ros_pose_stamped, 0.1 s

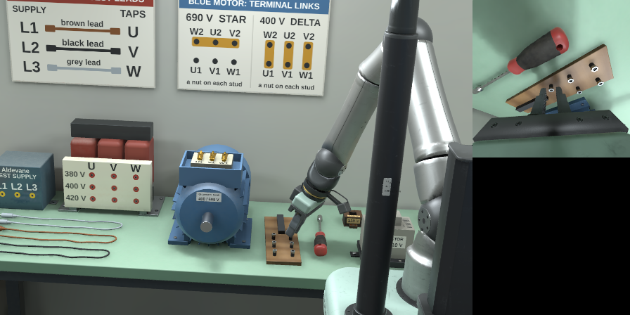R 427 277 40, 18 35 -92, -88 47 0, 19. Camera -1182 352 800, 94 5 -34, 6 -100 4
pose: {position: {x: 0.4268, y: 0.2770, z: 0.0399}, orientation: {x: -0.502, y: 0.841, z: 0.103, w: 0.171}}
gripper: {position: 0.0188}

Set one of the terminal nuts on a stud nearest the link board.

pose: {position: {x: 0.4281, y: 0.2802, z: 0.0340}, orientation: {x: -0.503, y: 0.841, z: 0.103, w: 0.172}}
